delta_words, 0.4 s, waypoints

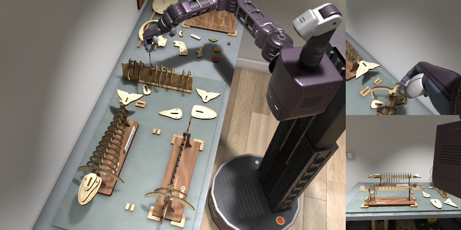R -96 1004 1062, -10 98 -16, -99 -9 8, 0, tips 12 34 104, 14 46 106, 5 37 53, -8 35 48, -18 34 44. Base. Camera 1289, 0 81 58, 100 0 0

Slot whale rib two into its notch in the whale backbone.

R right 34 near 72 ccw 18t503510496i501489496m500501499r500501499l500501499 B500500500
